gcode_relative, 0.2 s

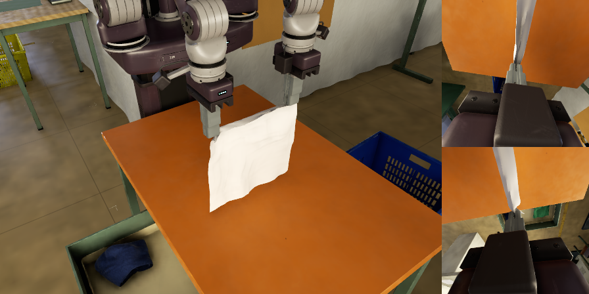R 488 -176 1072, 0 0 -100, 100 -1 0, 2. L 487 42 1072, -1 -1 -100, -100 0 1, 2. Base. Camera 992 -461 1481, -67 41 -62, 54 84 -3

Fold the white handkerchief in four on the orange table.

T1 G91 G1 X0.0 Y0.0 Z0.0 A0.0 B0.0 C0.0 S2.9
T2 G91 G1 X0.0 Y0.0 Z0.0 A0.0 B0.0 C0.0 S2.8
